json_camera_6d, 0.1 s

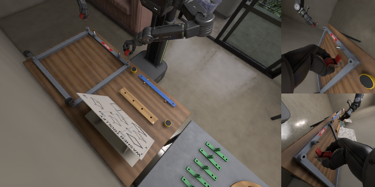R -436 -592 1064, -37 66 65, 70 66 -28, 22, tips 12 21 104, 20 56 105, 5 56 105, -8 36 47, -18 35 43. L -85 -276 934, -35 68 64, 74 62 -25, 22, tips 12 -21 104, 20 -55 106, 5 -56 105, -9 -36 47, -19 -35 42. Base. Camera 1671, 8 -45 -89
{"right": {"position": [-0.436, -0.592, 1.064], "rotation": [0.613, -0.349, 0.709, 0.698, 0.660, -0.278], "gripper": 0.022, "thumb": [0.012, 0.021, 0.104], "index": [0.020, 0.056, 0.105], "middle": [0.005, 0.056, 0.105], "ring": [-0.008, 0.036, 0.047], "little": [-0.018, 0.035, 0.043]}, "left": {"position": [-0.085, -0.276, 0.934], "rotation": [0.566, -0.392, 0.725, 0.745, 0.621, -0.246], "gripper": 0.022, "thumb": [0.012, -0.021, 0.104], "index": [0.020, -0.055, 0.106], "middle": [0.005, -0.056, 0.105], "ring": [-0.009, -0.036, 0.047], "little": [-0.019, -0.035, 0.042]}, "base": [0.000, 0.000, 0.000]}

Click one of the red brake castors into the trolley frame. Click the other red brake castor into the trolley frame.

{"right": {"position": [-0.436, -0.590, 1.068], "rotation": [0.612, -0.350, 0.709, 0.698, 0.660, -0.277], "gripper": 0.007, "thumb": [0.013, 0.038, 0.099], "index": [0.019, 0.048, 0.103], "middle": [0.005, 0.047, 0.102], "ring": [-0.008, 0.035, 0.047], "little": [-0.018, 0.034, 0.043]}, "left": {"position": [-0.085, -0.274, 0.938], "rotation": [0.566, -0.392, 0.725, 0.745, 0.620, -0.246], "gripper": 0.007, "thumb": [0.014, -0.040, 0.099], "index": [0.018, -0.044, 0.103], "middle": [0.005, -0.048, 0.102], "ring": [-0.009, -0.036, 0.046], "little": [-0.018, -0.035, 0.043]}, "base": [0.000, 0.000, 0.000]}
